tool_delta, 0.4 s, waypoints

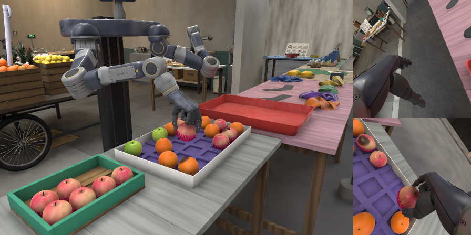R 32 312 821, -5 100 -1, 97 4 -23, 40, tips 15 9 124, 15 85 125, 6 44 65, -9 41 58, -21 39 52. L 154 188 1732, 0 100 -1, -32 -1 -95, 96, tips 15 12 123, 21 -106 124, 4 -106 125, -13 -107 122, -28 -104 102. Base. Camera 1257, 0 31 95, 100 1 0

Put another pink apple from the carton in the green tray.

R418416495497500549485t501520498i501480498m500502498r499503498l500501499 L500500500 B501500499
